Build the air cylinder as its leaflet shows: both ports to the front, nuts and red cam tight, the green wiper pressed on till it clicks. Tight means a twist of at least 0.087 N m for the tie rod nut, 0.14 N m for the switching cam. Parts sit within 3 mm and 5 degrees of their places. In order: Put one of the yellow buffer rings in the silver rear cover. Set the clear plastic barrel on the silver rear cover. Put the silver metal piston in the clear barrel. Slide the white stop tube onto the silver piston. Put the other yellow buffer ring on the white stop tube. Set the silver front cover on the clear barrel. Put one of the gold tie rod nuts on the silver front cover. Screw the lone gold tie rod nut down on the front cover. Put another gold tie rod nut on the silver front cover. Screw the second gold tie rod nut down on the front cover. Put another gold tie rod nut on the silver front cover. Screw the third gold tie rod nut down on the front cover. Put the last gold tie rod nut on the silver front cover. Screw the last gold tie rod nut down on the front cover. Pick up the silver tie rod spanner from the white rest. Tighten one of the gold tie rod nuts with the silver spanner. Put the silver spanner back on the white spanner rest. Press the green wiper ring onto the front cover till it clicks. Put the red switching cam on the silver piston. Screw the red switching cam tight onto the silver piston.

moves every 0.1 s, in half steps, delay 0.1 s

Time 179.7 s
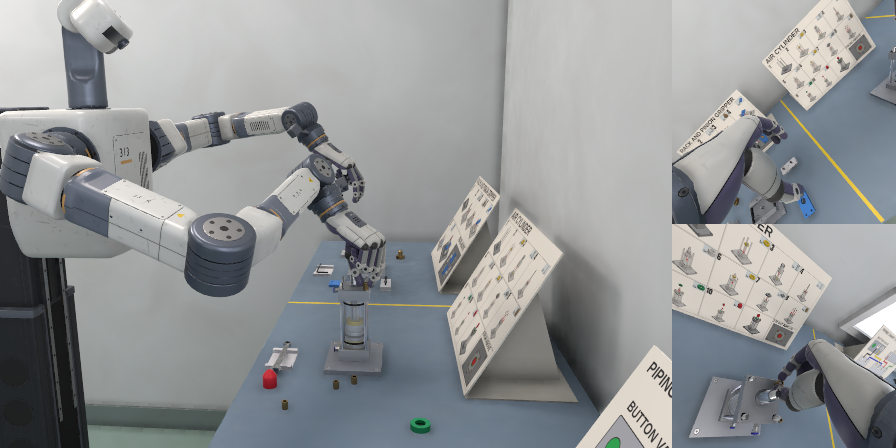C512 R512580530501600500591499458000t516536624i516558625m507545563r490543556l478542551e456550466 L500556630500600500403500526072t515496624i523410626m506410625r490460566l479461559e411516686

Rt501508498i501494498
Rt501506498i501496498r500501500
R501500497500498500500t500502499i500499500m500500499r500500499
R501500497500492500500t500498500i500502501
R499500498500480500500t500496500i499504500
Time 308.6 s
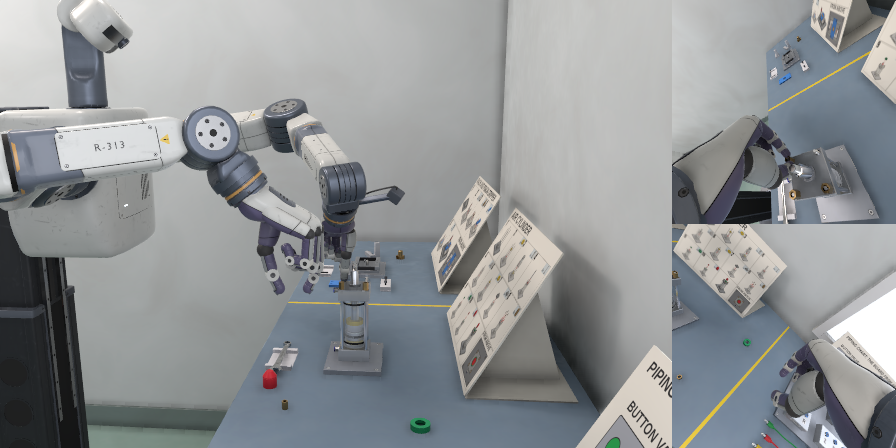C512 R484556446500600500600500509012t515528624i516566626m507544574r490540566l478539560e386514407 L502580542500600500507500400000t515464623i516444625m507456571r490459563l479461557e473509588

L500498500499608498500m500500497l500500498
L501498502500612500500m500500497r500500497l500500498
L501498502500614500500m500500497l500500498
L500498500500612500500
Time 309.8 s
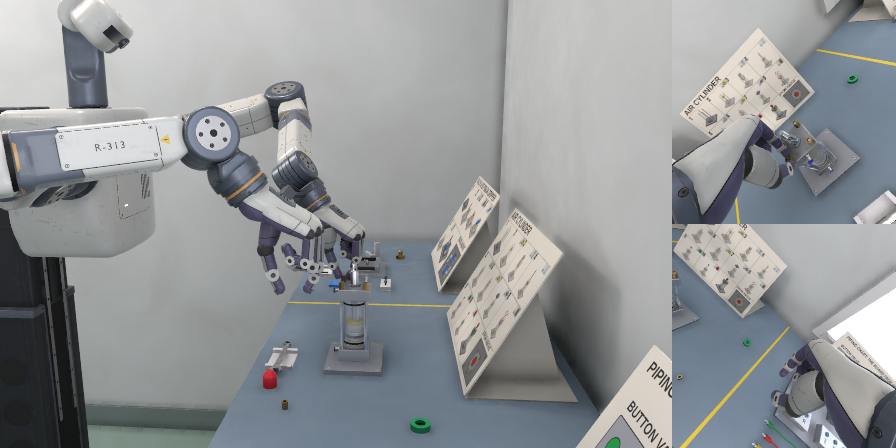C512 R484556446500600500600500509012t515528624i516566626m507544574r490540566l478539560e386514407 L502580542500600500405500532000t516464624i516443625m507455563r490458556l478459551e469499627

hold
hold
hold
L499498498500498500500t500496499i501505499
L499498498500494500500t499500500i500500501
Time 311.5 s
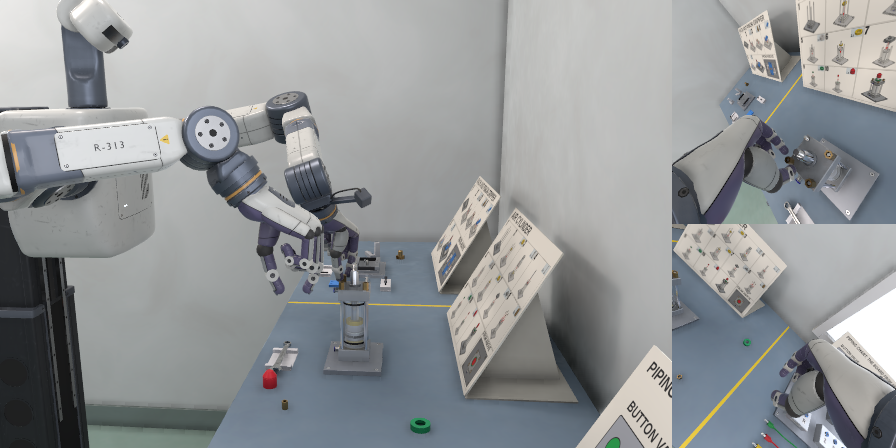C512 R484556445500600500600500508012t515528624i516566626m507544574r490540566l478539560e386514407 L502580542500600500460500409008t515470624i515437625m507456572r490460564l479461557e473506595

L498500501500416500500m500500502
L498500501500442500500t500494500i500503501e503534486
L498500501501470502500e498506487
L498500501500486500500t500494500i501505500e496480486
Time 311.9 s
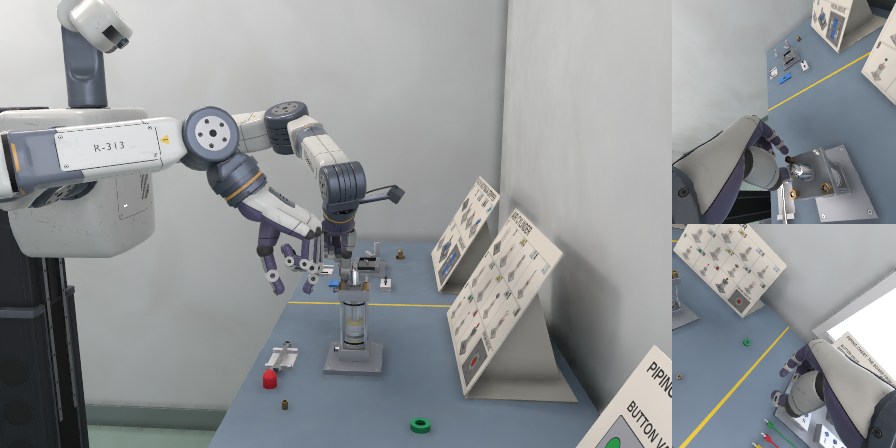C512 R484556445500600500600500509012t515528624i516566626m507544574r490540566l478539560e386514407 L502580542500600500519500402005t515467625i515438626m506456574r490460566l478461559e473512588

Lt501497499i501504499
L500500500500504500500t501493498i501507498m500500498r500500498l501500499
L501502502501518502500t501489496i501510496m500500497r500500497l501500497e502506506
L501500502500534500500m500500497
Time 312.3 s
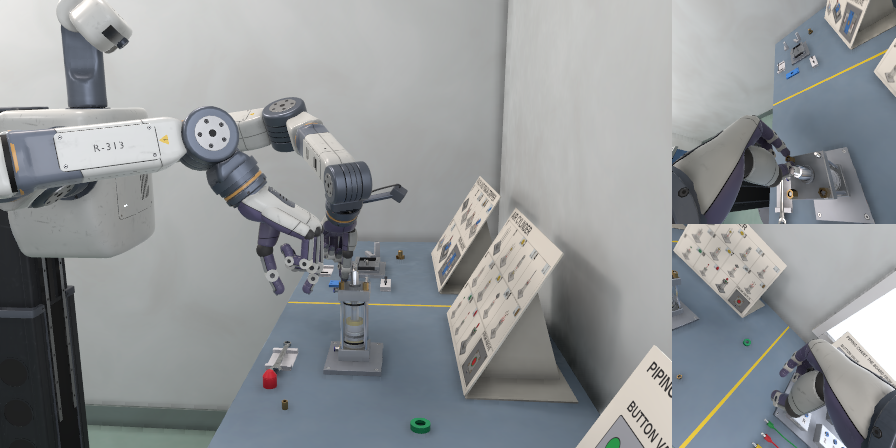C512 R484556445500600500600500509012t515528624i516566626m507544574r490540566l478539560e386514407 L502580542500600500521500402000t515464624i516442625m506456574r490460565l479461559e473509587

L501500502500564500500t501489496i502510496m500500497r500500497l501500497
L499498503499590498500i501509497m500500497r500500497
L501498502500608500500m500500497l500500498
L501500502500612500500t500489497m500500497r499500497l500500498
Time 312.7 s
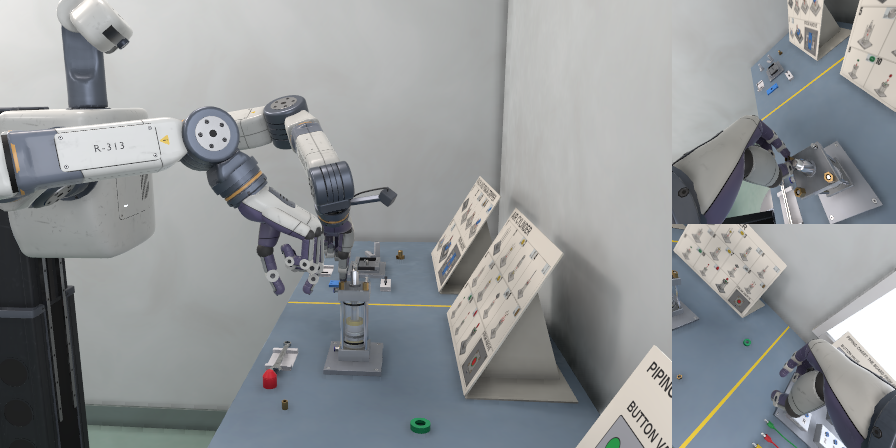C512 R484556445500600500600500509012t515528624i516566626m507544574r490540566l478539560e386514407 L502580542500600500475500403000t516464624i516443625m506456569r491460561l480461555e473505593

L501500502500614500500
L501500502499614498500i502510497m500500497r500499497l500499498
L501498502500612500500
L503500501500612500500m500500497r500499498e489480591
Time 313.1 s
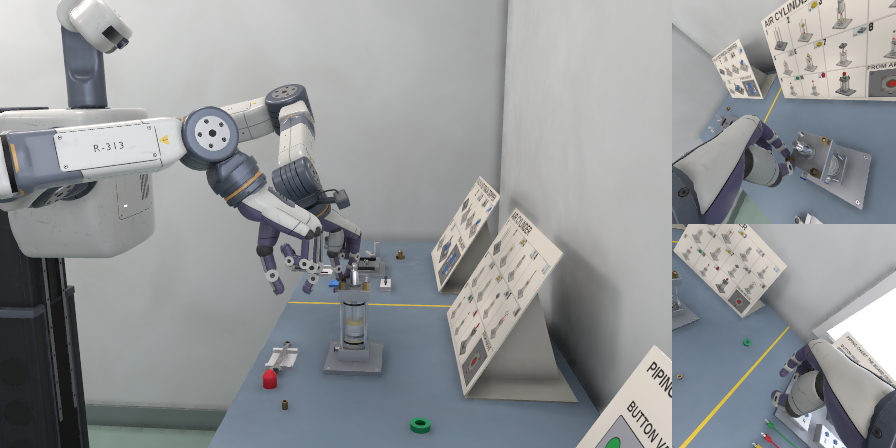C512 R484556445500600500600500509012t515528624i516566626m507544574r490540566l478539560e386514407 L502580542500600500421500438000t516464624i516443625m506456567r490460558l479460553e473501603

L502500499500612500500t500489496m500500497r500499499l500499499
L502500499497608499500e481490594
L502498499497584499500
L502498499498556501500t500492497i501508497m500499500r499499499
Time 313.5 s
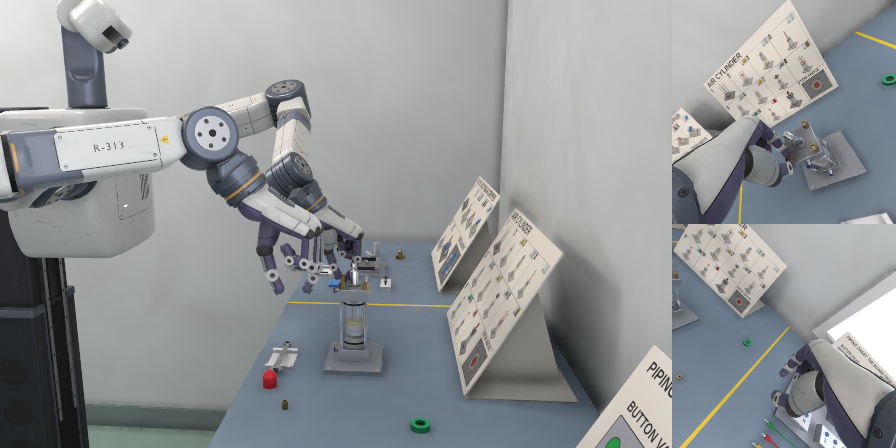C512 R484556446500600500600500509012t515528624i516566626m507544574r490540566l478539560e386514407 L502580542500600500401500514000t516464624i516443625m506456563r490458557l478459551e469498624

L501500497500526500500t500497499i500503499m500499500r499500500
L501500497500504500500t500501500i500499500m500500501r500501500
L499500498500484500500t500503500i500497500m500501500
L499500498498466501500t500504500i500495500
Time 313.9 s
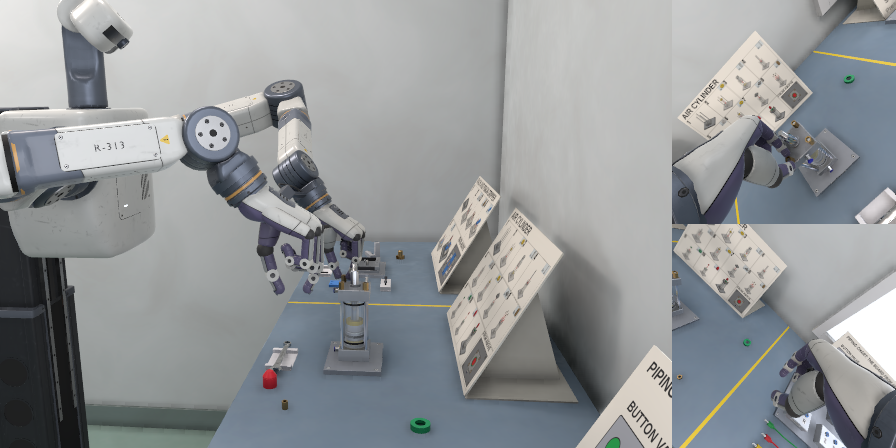C512 R484556445500600500600500508012t515528624i516566626m507544574r490540566l478539560e386514407 L502580542500600501405500531001t516465624i516442625m507455563r490459557l478459551e469498626

L500500500498436501500t499505500i499494500m500501505r500500504l500501504e512500446
L502500499500410500500t499503500i499497500m500501505r500501504l500501503
L501500497502392499500r500501506l501501506e517506402
L501502497503388501500m500500506
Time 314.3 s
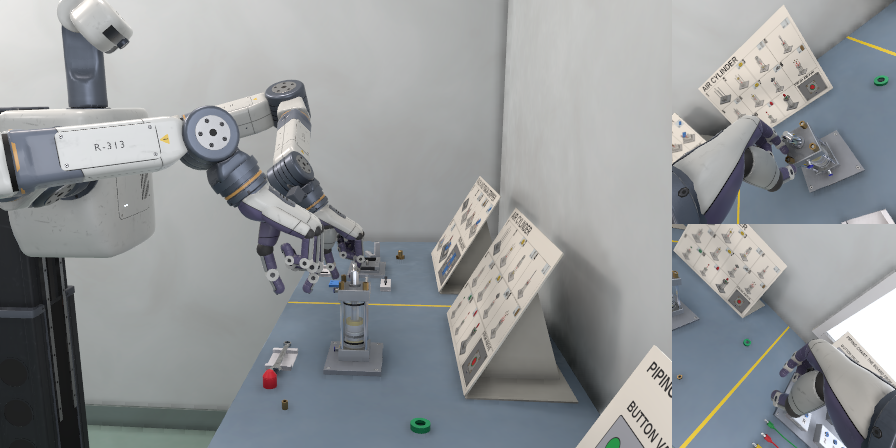C512 R484555446500600500600500509012t515528624i516566626m507544574r490540566l478539560e386514407 L502580542500600499400500495008t515470624i515436625m507457567r490459560l478460554e471499618

L500500500501388502500r500499503l500501504e510522407
L499500503501388502500r500500502
L499500503502388499500m500500502r500500502
L498502501503388501500m500499502e502538431
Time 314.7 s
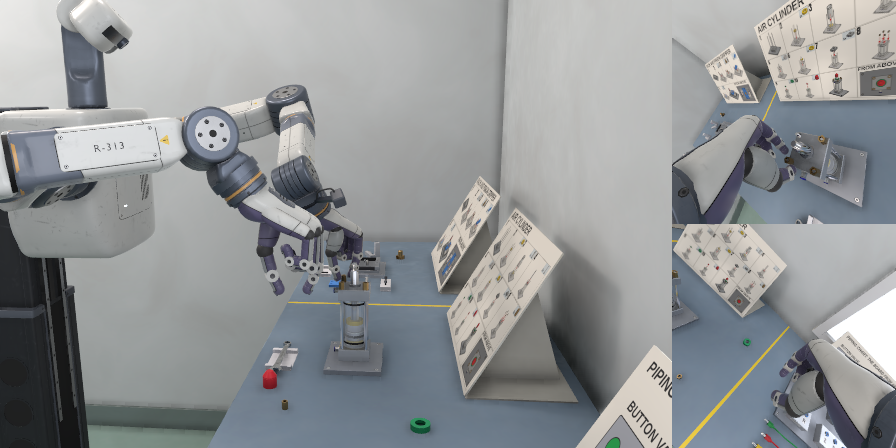C512 R484556445500600500600500508012t515528624i516566626m507544574r490540566l478539560e386514407 L502580542500600499429499429008t515470624i515436625m507457573r490460564l478461559e473502601

L500502500503388501500e497526437
L500500500501394502500
L498500501500416500500
L498500501500442500500t500495500i500505500e503534486
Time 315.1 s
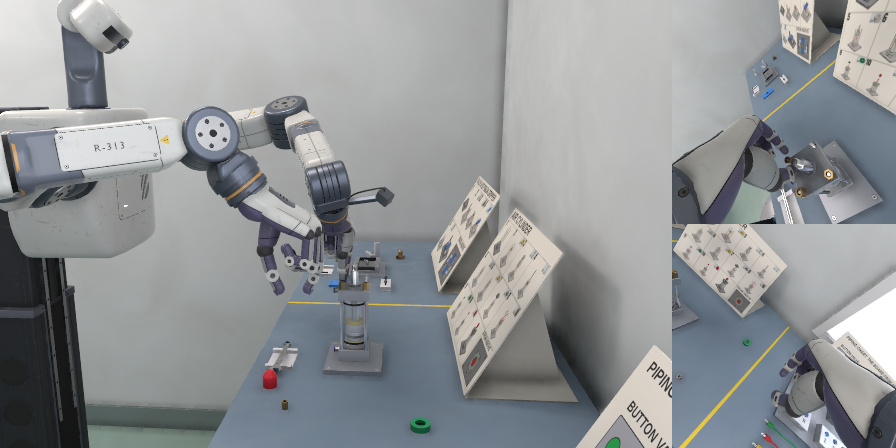C512 R484556445500600500600500508012t515528624i516566626m507544574r490540566l478539560e386514407 L502580542500600500502500400009t515470624i515436625m507456575r490460566l478461559e473510589

L497500499500470500500e498502487
L498500501500486500500i501505500e494476484
L500498500500498500500t500499500i500501500
L500500500500506500500t500496499i500504499m500500499r500500499l501500499e500496500
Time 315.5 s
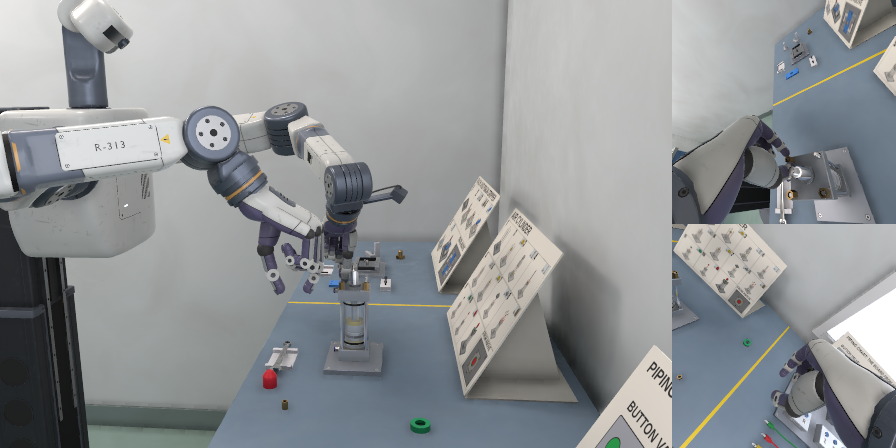C512 R484556446500600500600500509012t515528624i516566626m507544574r490540566l478539560e386514407 L502580542500600500522500403002t515466624i516442625m507456575r490460566l478461559e473509586

L500500500500518500500t501492497i501508497m500500497r500500497l501499497e504510509
L501500502500534500500t501490496i502510496
L501500502500564500500m500500497r500500497l501500497
L501500502500590500500t500490497i501509497m500500497r500500497l500500498
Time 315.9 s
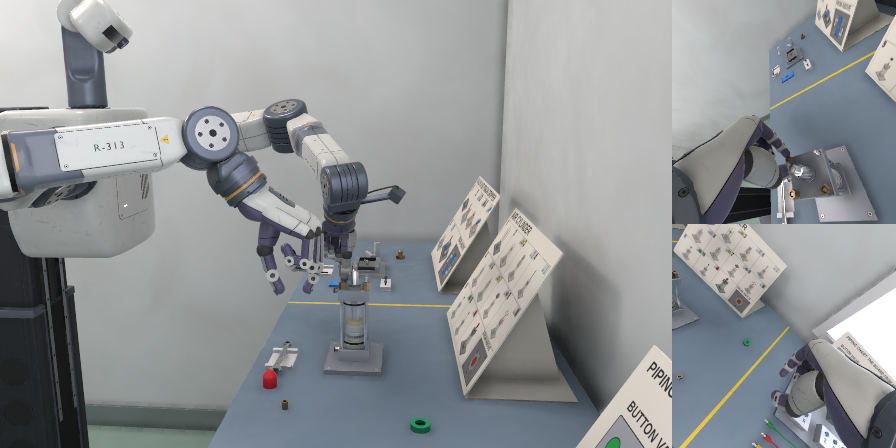C512 R484556446500600500600500509012t515528624i516566626m507544574r490540566l478539560e386514407 L502580542500600500507500400000t516465624i516443625m507456572r490460563l479460557e473509589

L500498500500608500500m500500497r500500497l500500498e498456547
L501498502500612500500m500500497r500500497l500500498e499466560
L501500502500614500500i502510497m500500497r500499497l500499498
L501500502499612498500
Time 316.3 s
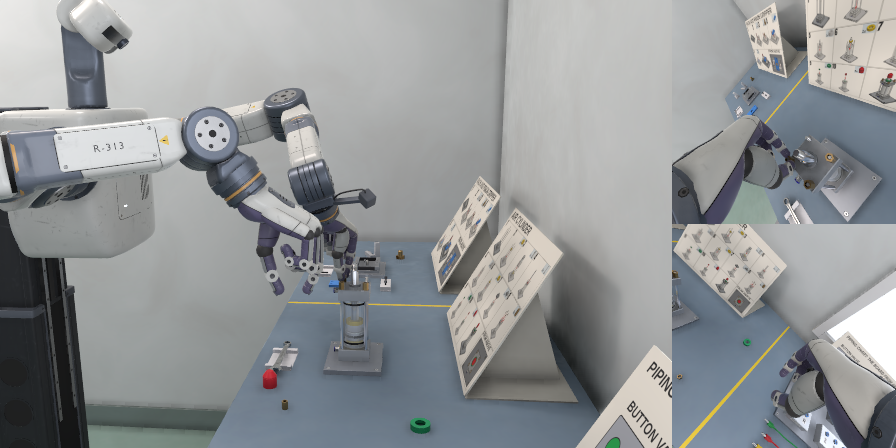C512 R484556445500600500600500509012t515528624i516566626m507544574r490540566l478539560e386514407 L502580542500600500449500414000t516464623i516443625m507456569r491460560l479460554e473503596

L500498500499612498500m500500497r499499498l500499498e493472587
L500500500500612500500
L500500500500614500500t497491497m500500497r500499499e485484596
L500500500498608501500
